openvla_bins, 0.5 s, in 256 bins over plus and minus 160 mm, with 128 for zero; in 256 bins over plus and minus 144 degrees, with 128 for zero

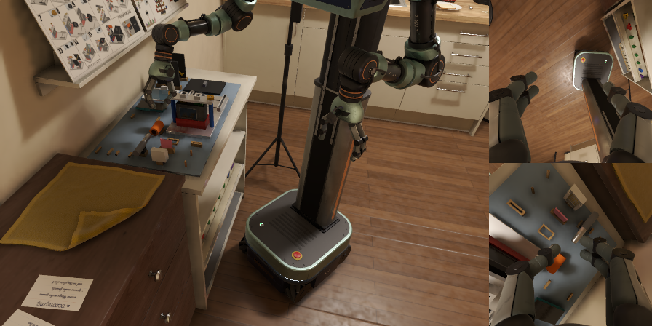R -302 -207 1222, -15 96 25, -77 4 -63, 29, tips 0 -24 145, 12 22 147, -12 22 147. L 263 -51 968, -2 77 63, -65 -49 58, 100, tips 0 60 146, 12 -58 147, -12 -58 147. Base. Camera 789, 2 -77 -63

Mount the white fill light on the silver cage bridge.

135 207 91 149 104 116 59 128 128 128 128 128 128 128 128 128 128 129 128 128 128 128 203 128 128 128 128 128 128 128 128 128 128 128 128
